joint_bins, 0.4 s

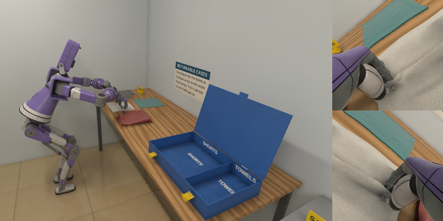R joints 107 38 -82 100 44 -72 65, 607 -108 16, 1 0 -100, 100 2 1, 2, tips 16 42 122, 21 59 125, 4 59 124, -13 54 121. L joints 102 33 -75 98 41 -76 62, 609 78 16, 0 -1 -100, -100 5 0, 2, tips 16 -41 122, 21 -58 125, 4 -57 124, -12 -54 122. Torso joints 320. Base. Camera -33 -1996 789, 48 80 -37, 87 -50 6

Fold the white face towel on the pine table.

137 129 136 132 140 116 124 0 128 128 128 128 128 128 128 128 128 128 128 128 137 128 135 133 137 115 125 0 128 127 127 128 128 128 128 129 128 128 129 128 128 128 128 128
